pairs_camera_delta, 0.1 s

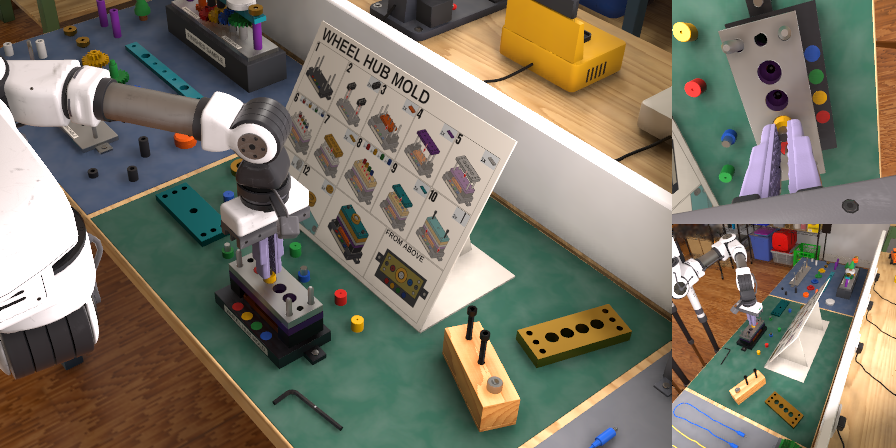R -93 58 1322, 0 77 64, -80 38 -46, 8. Base. Camera 1861, 0 -77 -64

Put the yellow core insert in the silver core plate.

position x=+0 y=+2 z=+2 grip=-8 | base forward=+0 left=+0 turn_left=+0.0
